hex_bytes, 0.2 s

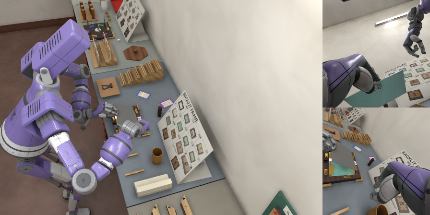R -49 1205 924, 4 100 8, 45 -9 89, 5, tips 15 32 125, 16 61 125, 6 43 74, -10 40 66. L -203 1267 1116, 96 29 0, -29 95 -9, 0, tips 15 -39 124, 20 -51 126, 5 -51 124, -13 -50 121. Base. Camera 1388, 3 73 68, 100 -4 0

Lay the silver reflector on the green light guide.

800800800800800800F458008008008008008008008008008008008007C48BA86C78F7D9731FFA800800800800800800800800800800800800800800800
